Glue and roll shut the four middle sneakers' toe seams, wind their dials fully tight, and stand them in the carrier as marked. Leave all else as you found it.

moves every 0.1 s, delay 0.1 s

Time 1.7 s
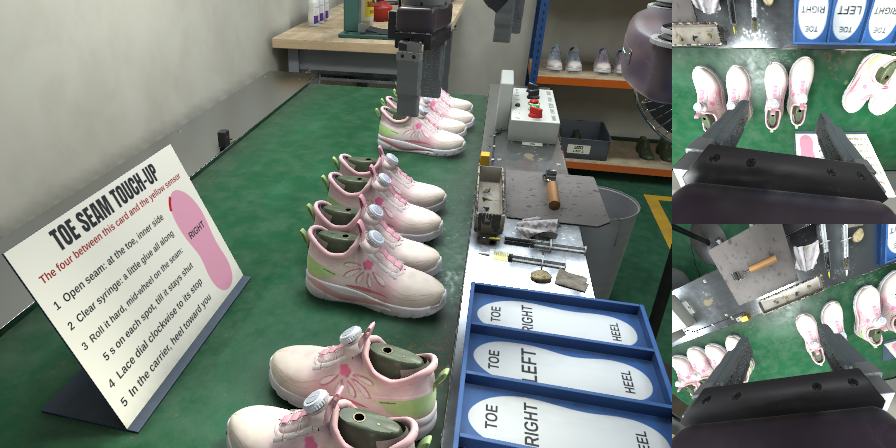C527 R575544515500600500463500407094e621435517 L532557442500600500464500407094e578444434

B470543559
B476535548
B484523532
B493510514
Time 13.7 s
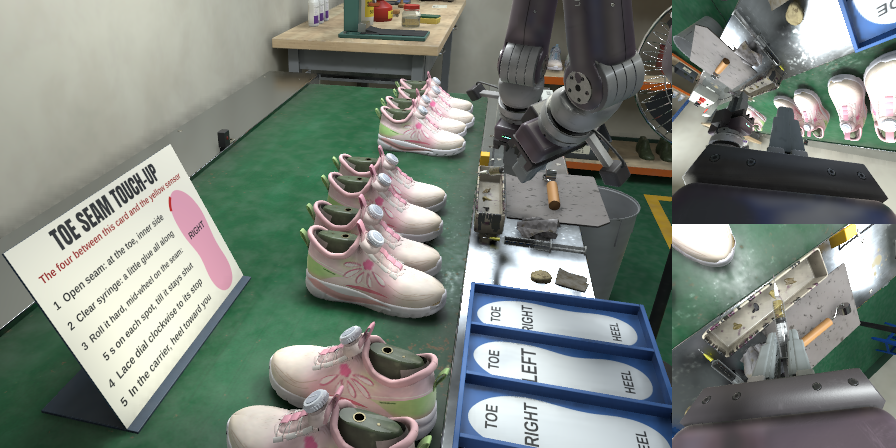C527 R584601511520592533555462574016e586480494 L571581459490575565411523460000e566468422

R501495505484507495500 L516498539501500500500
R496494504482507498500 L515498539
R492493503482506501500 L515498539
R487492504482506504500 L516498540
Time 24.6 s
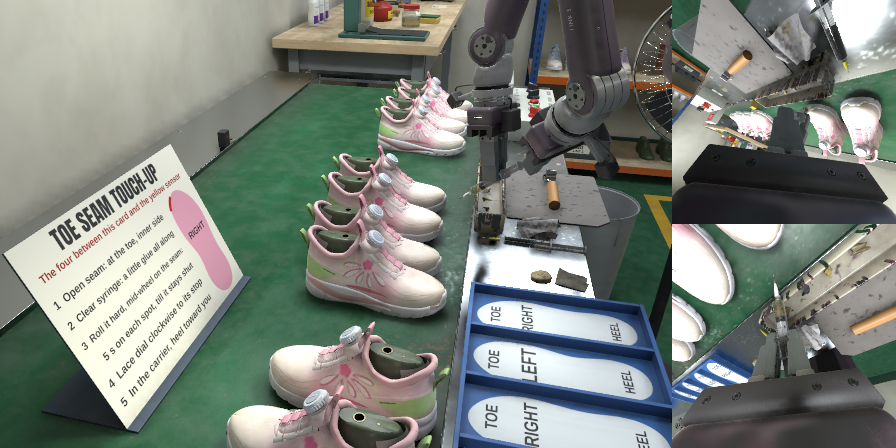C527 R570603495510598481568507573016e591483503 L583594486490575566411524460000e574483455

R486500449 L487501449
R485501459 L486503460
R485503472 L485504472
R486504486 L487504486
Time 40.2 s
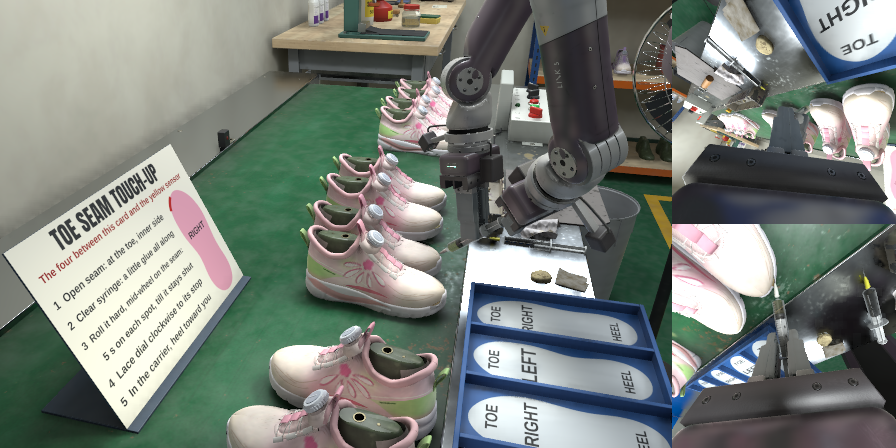C527 R554606452512597479569507572016e586495479 L565598446491574566411524461000e559487406

hold
hold
hold
hold
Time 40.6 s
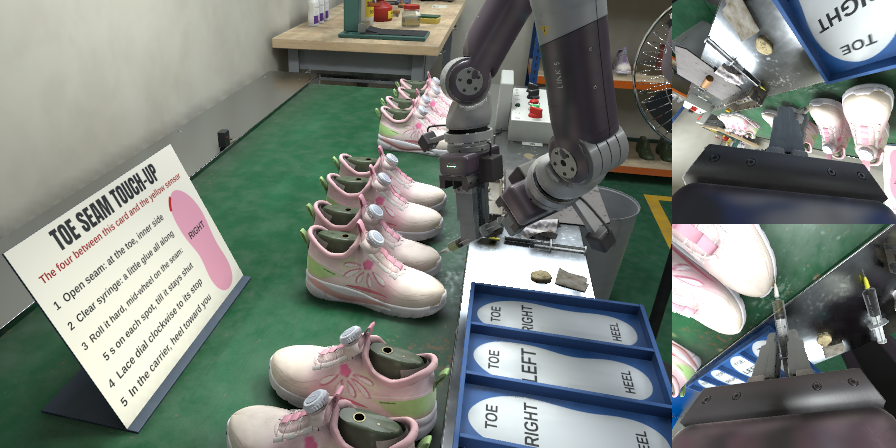C527 R554606452512597480569507572016e587494479 L565598446491574566411524460000e559486406

L500500502
L500501502
hold
L500500502
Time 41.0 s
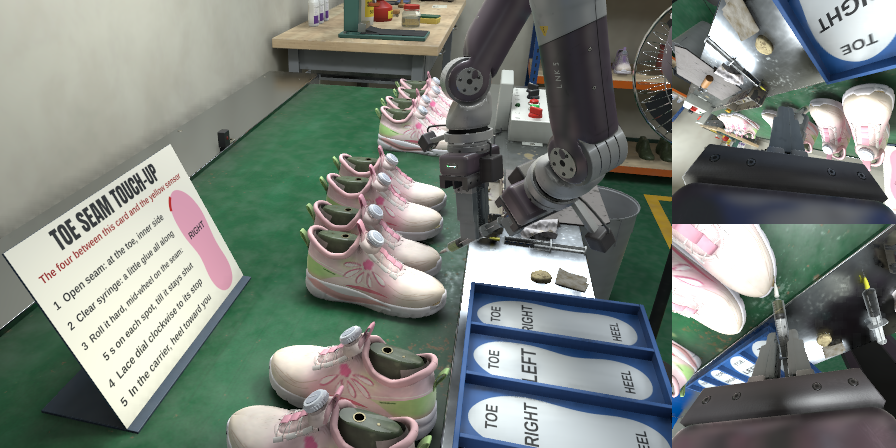C527 R554606452512597480569507572016e586495479 L565598446491574566411524461000e558487407

hold
hold
hold
L500500502
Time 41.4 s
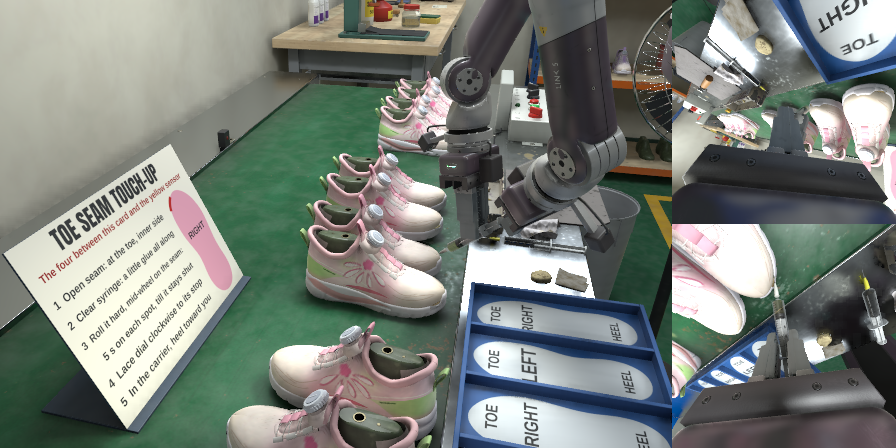C527 R554606453512597480569507572016e586495479 L565598446491575566411524461000e558487407

R502498499 L500500501
R503498497 L501500500
R503498497 L501500499
R503498497 L501500499
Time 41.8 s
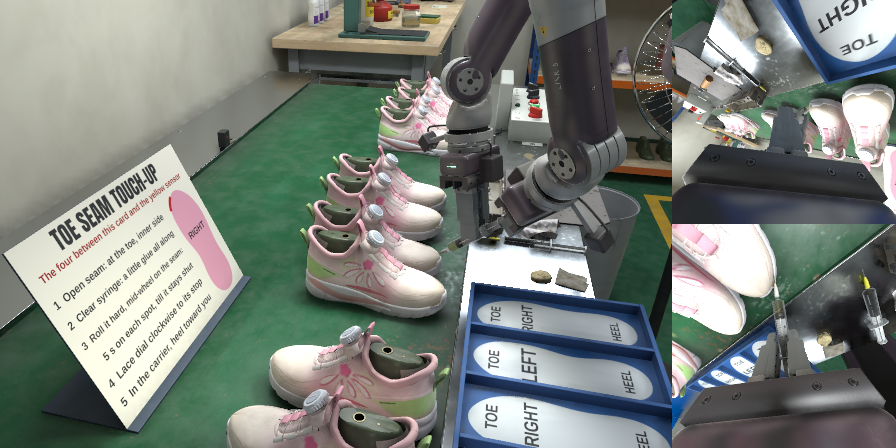C527 R554606452512597480569507572016e587494479 L565598446491575566411524461000e559487406

R503498497 L501500499
R503498496 L501500499
R502498496 L501500499
R502498496 L501500499
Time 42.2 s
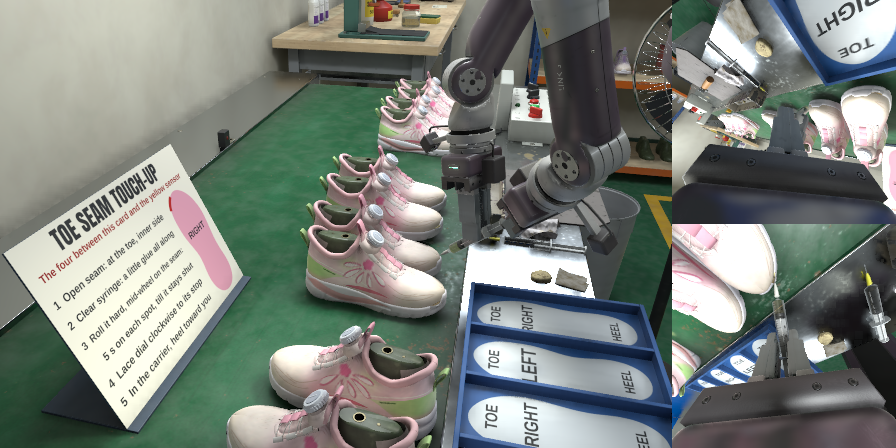C527 R555606451512597480569506572016e587494478 L566598445491574566411524461000e559487405

R502498496 L500500499
R502498496 L500500499
R502498496 L500500499
R502498496 L500500499
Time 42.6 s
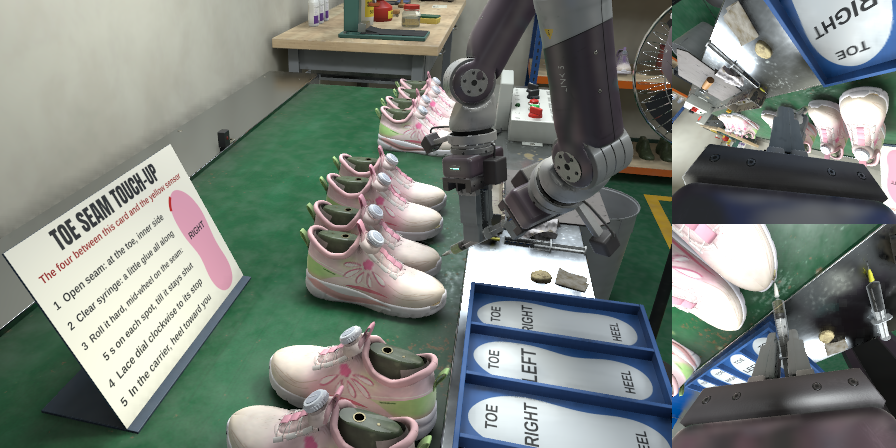C527 R555606450512597480569506572016e587494477 L566598443491574566411524461000e559487403

R502497496 L500500499
R502498496 L500500499
R501498496 L500500499
R501498496 L500500499
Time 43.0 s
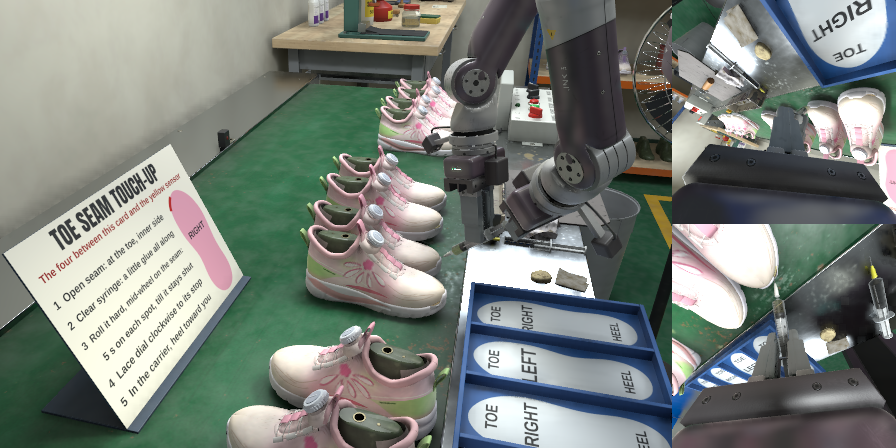C527 R555606449512597480569506572016e587494477 L566598442491574566411524461000e559487402

R501498496 L500500498
R501498495 L500500498
R501498495 L500501498
R501498495 L499501499
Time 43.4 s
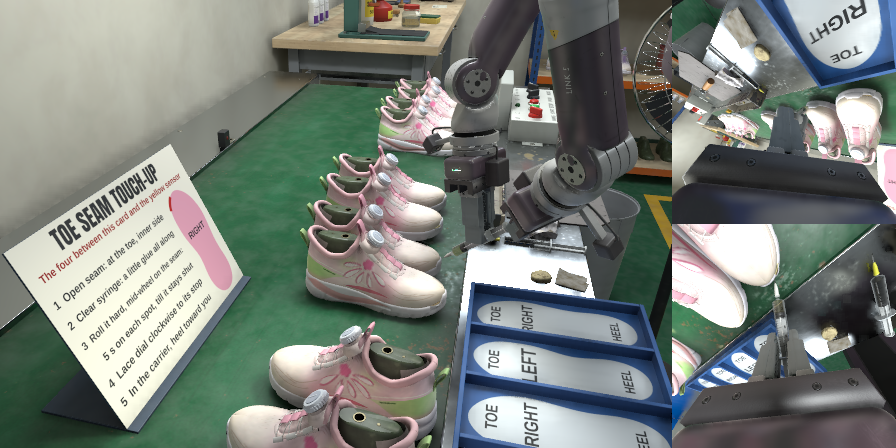C527 R555605447512597481569506572016e588494476 L566598441491574566411524461000e559487400

hold
L500500500
L502497499
L504495498
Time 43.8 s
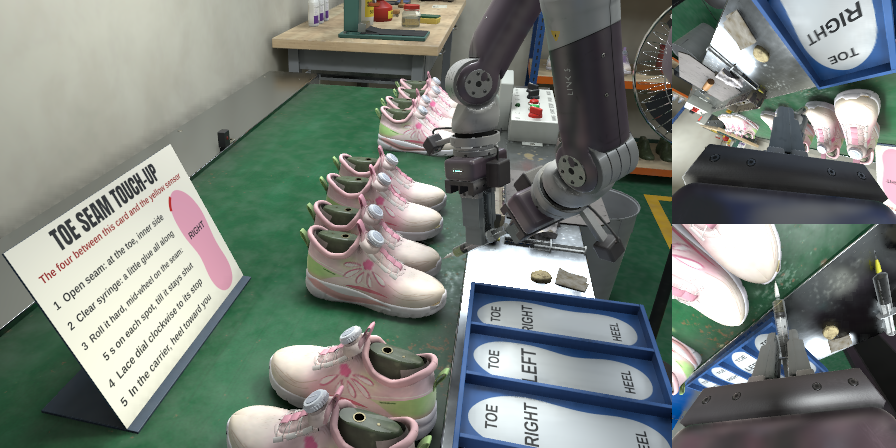C527 R555605447512597481569506572016e588495476 L566598440491574566411524461000e559486399

L504496499
L503498500
R501499501
hold
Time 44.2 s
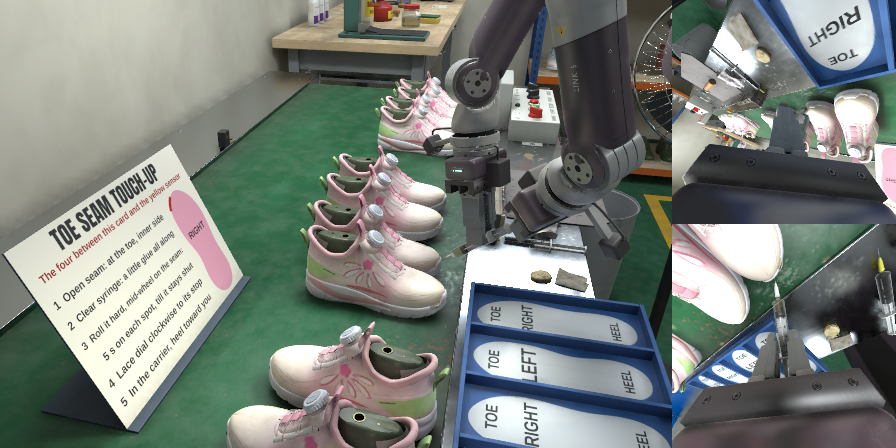C527 R555605446512597480569507572016e588494476 L567597440491574566411524461000e560485399

hold
hold
hold
hold
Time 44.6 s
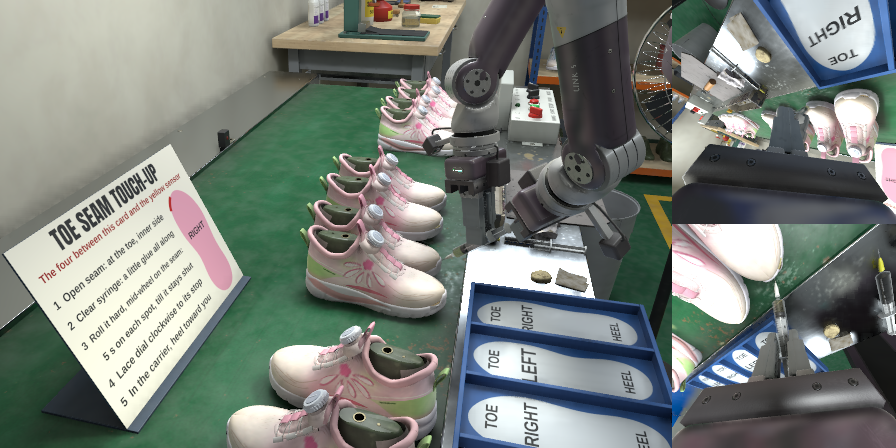C527 R555605446512597479569507572016e588494476 L567597440491574566411524461000e560485399

hold
R506498500 L505498500
R511496499 L510496498
R517494497 L517494496
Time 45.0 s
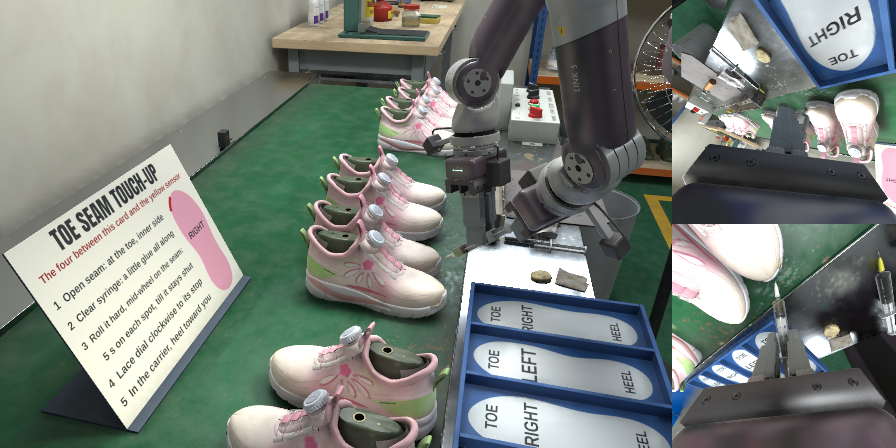C527 R556605446512597479569507572016e589493475 L568597439491574566411524460000e560485398

R520492493 L522493494
R517493486 L518494487
R511495479 L511496478
R501498468 L501498467
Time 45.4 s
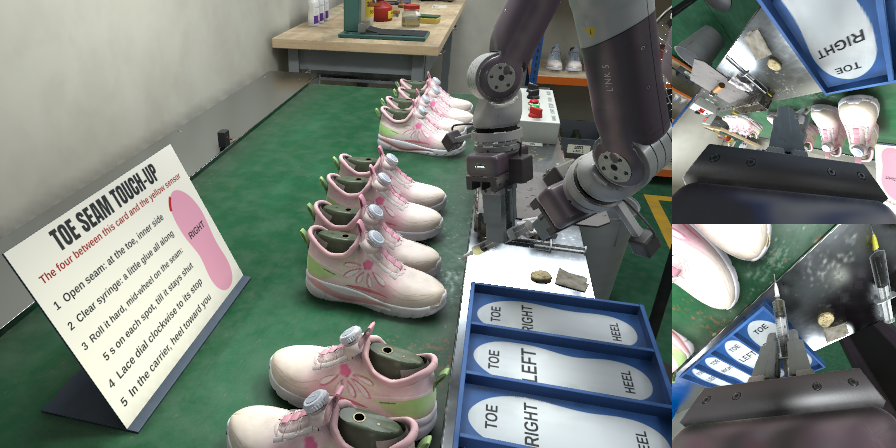C527 R563602442512597480569507572016e592489471 L575594435490574566411524460000e563484389

R492500460 L493500459
R488501457 L489501455499500500500
R486502459 L487502457
R485503468 L486503468
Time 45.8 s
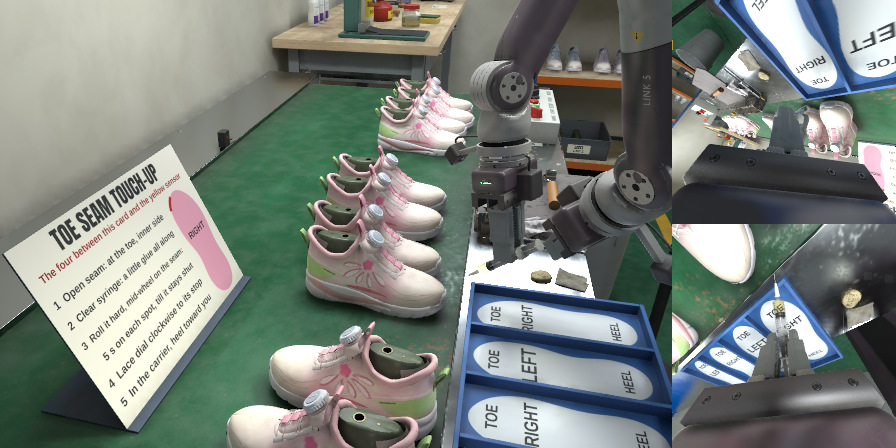C527 R560603425513597480569506572016e592497462 L572594418490574566411524460000e570482373

R485503480 L486504479
R488503492 L488504491
R491503499 L491503499
L496501502
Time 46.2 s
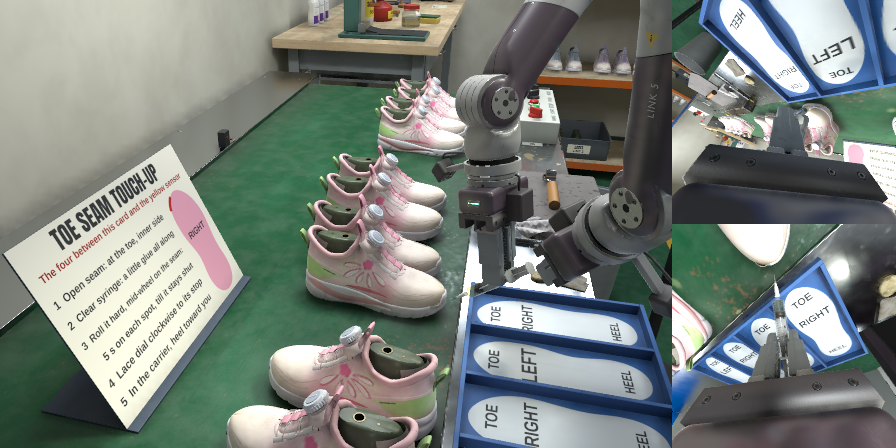C527 R554604417513597480569506572016e591505461 L566596410491574566411524461000e570484371

L499499501
hold
hold
R496500499 L496500499
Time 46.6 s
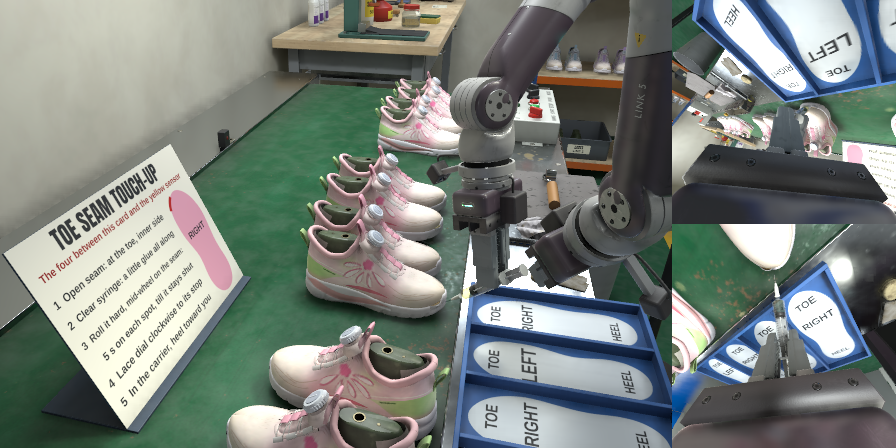C527 R554605417512597479569507572016e591505461 L565596410491574566411524460000e570484371

R491501497 L491501498
R488502498 L489501499
R489502500 L489500501
R494501502 L493500503
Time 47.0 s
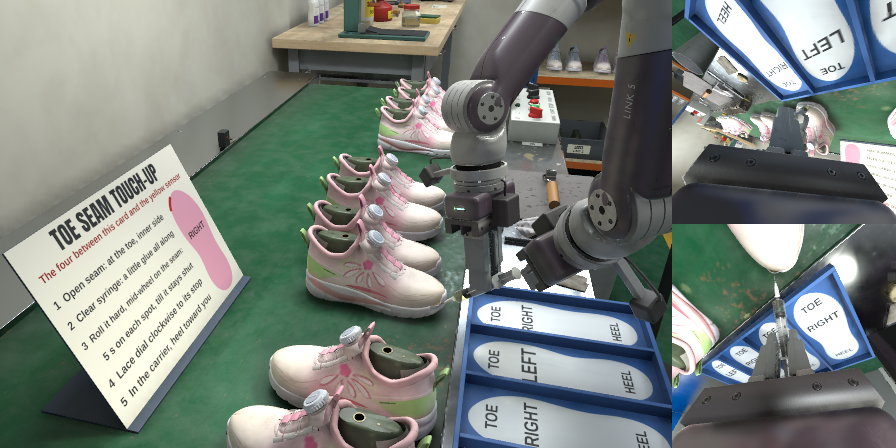C527 R549606416513597480569506572016e589511461 L561597410491574566411524461000e568484372

R498499504 L498499504
L501499503
hold
L501499501
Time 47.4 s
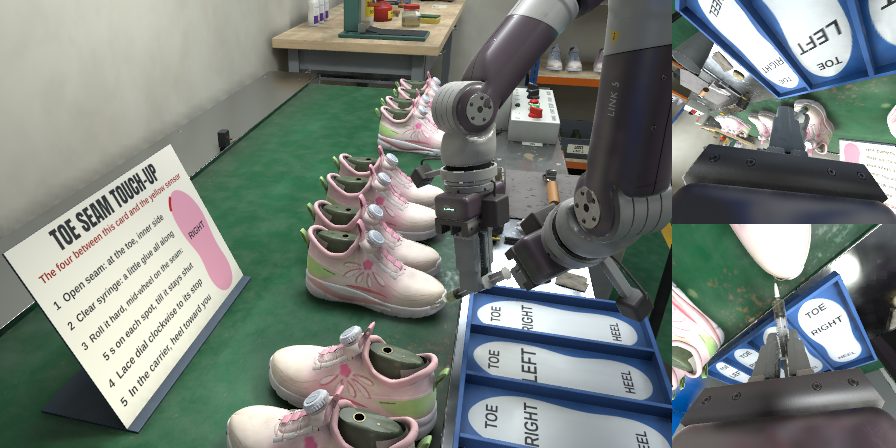C527 R548606417512597479569507572016e589511461 L560597411491574566411524461000e568484373

hold
hold
hold
hold
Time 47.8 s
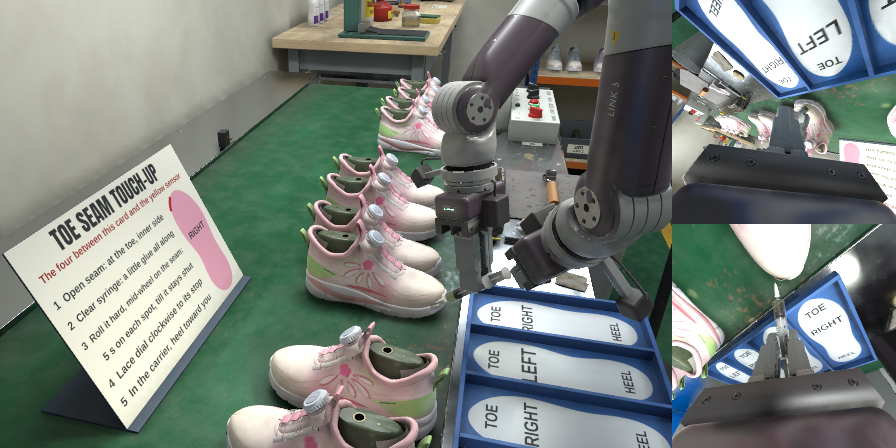C527 R548606417512597479569507572016e589511461 L559597411491574566411524461000e568484373

hold
hold
L501499502
L501500502
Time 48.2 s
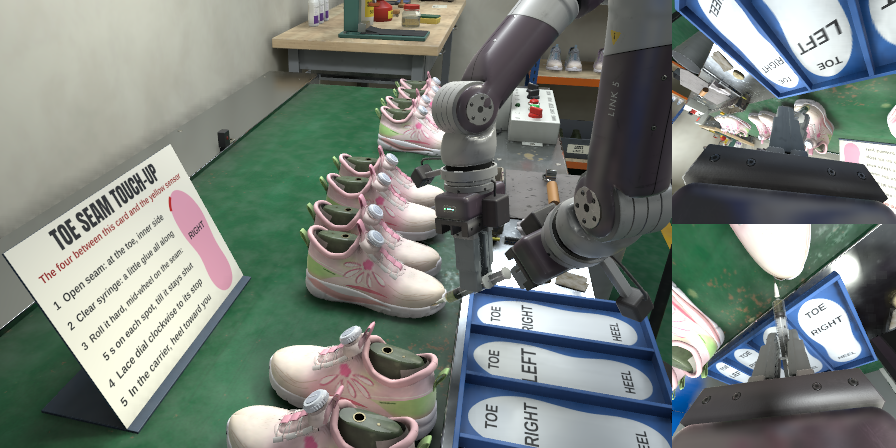C527 R548606417512597479569507572016e589511461 L559597411491574566411524460000e568484374

L500501502
L500501502
L499501503
hold
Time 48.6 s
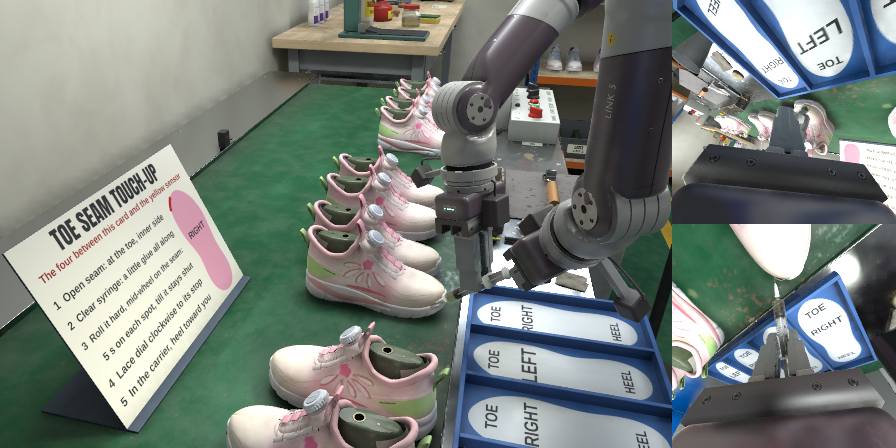C527 R548606417512597479569507572016e589511461 L559598411491574566411524461000e567485374

L499500502
L499501502
L499501502
R501499501500500500500 L502499501
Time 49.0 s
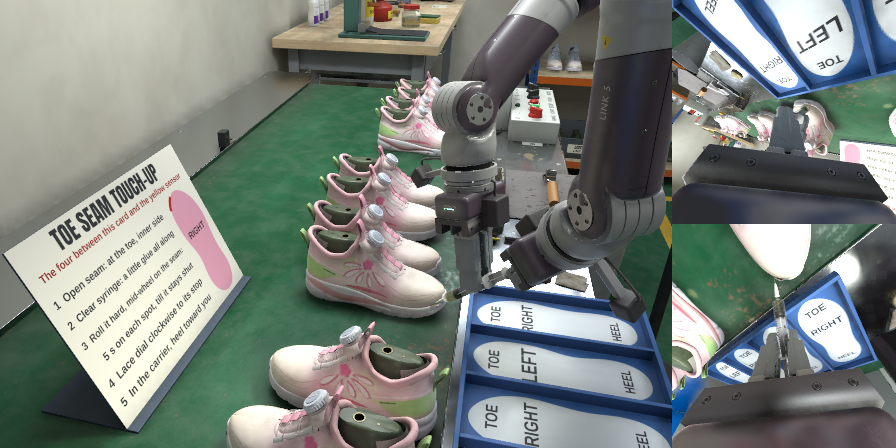C527 R548606417512597479569507572016e589511461 L559598412491574566411524461000e567486374

L502498500
hold
hold
L501499501
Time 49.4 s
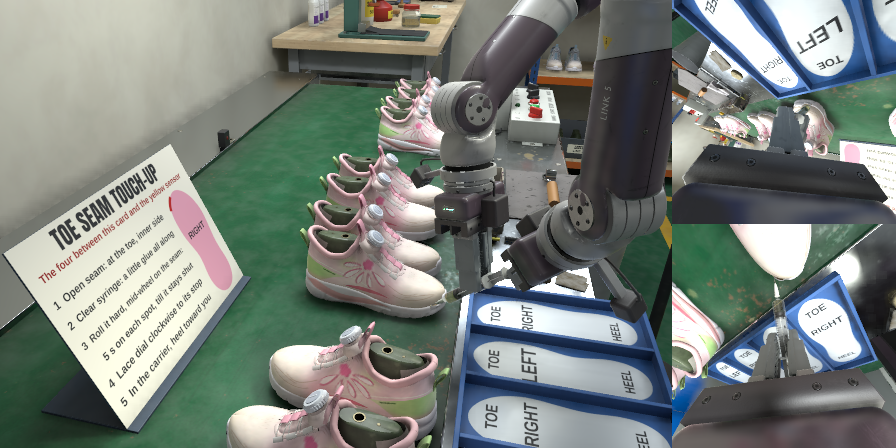C527 R548606417513597479569507572016e589511462 L559598412491574566411524461000e567485374

hold
hold
L500500502
L500501502
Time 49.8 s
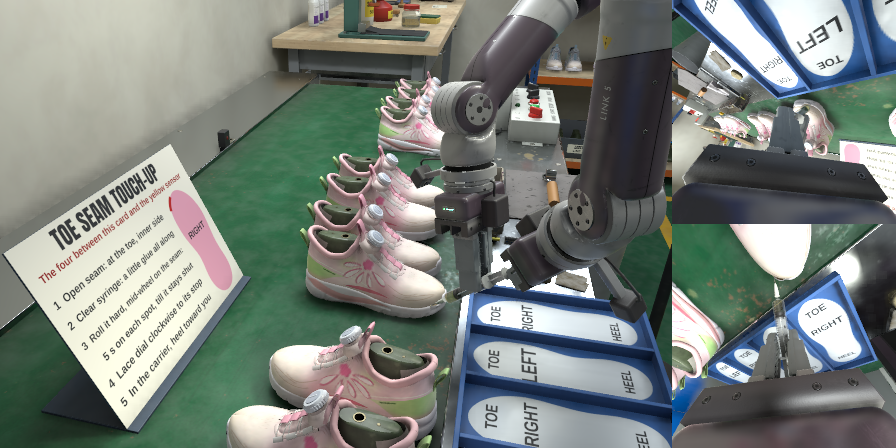C527 R548606417513597479569507572016e589511461 L559598412491574566411524461000e567485374

hold
hold
hold
L500500502
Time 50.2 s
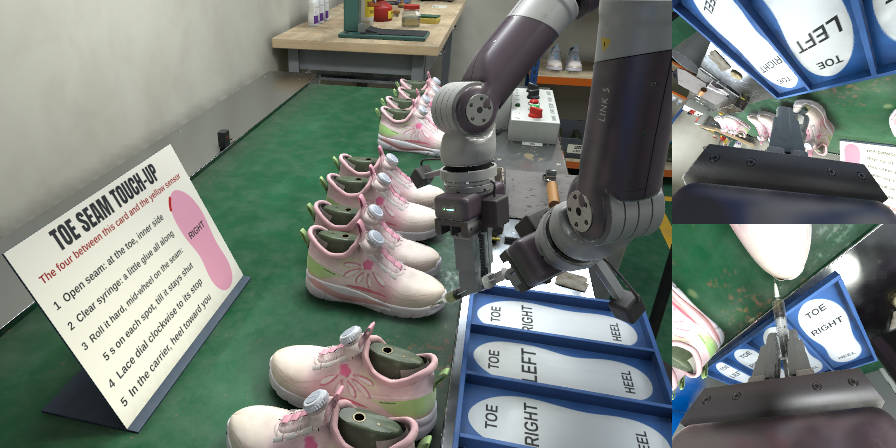C527 R548606417513597479569507572016e589511461 L558599412491574566411524461000e567486374

R502498501 L500501503
R503498501
R504498502 L502500503
R505497502 L502500503
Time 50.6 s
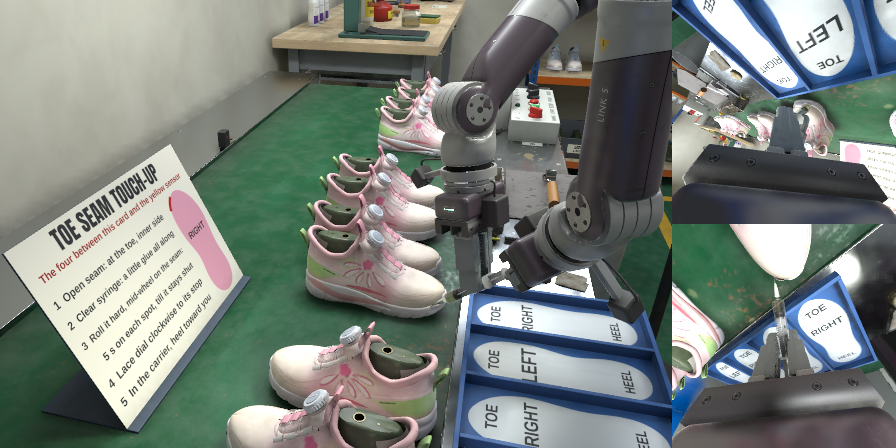C527 R548606417512597479569507572016e589511462 L559599412491574566411524461000e567486375

R505497502 L502500503
R505497502 L502500503
R505497503 L503500504
R505497503 L503500504
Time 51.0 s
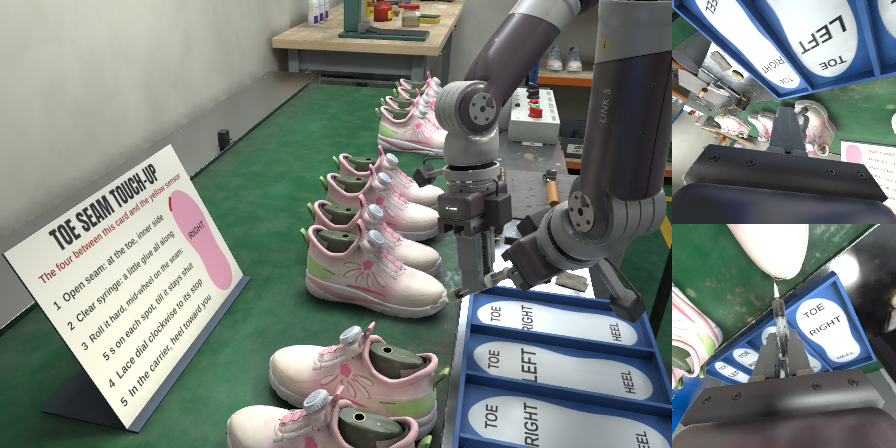C527 R549606417512597479568507573016e589509462 L559599413491574566411524461000e567486375

R505497503 L502500504
R505497503 L502500504
R505497503 L502500504
R505497503 L503500504
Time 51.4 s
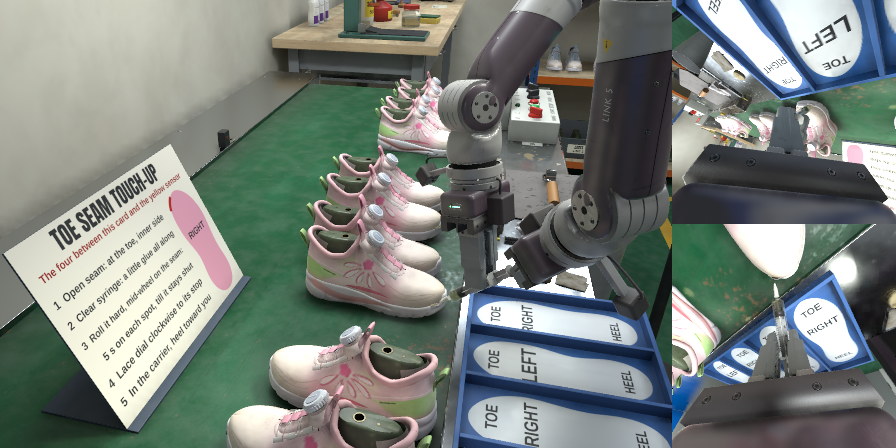C527 R550606418512597478568508573016e589507462 L560599414491574566411524461000e567486375

R505497503
R505497503 L502500504
R505497503 L502500504
R505497503 L502500504
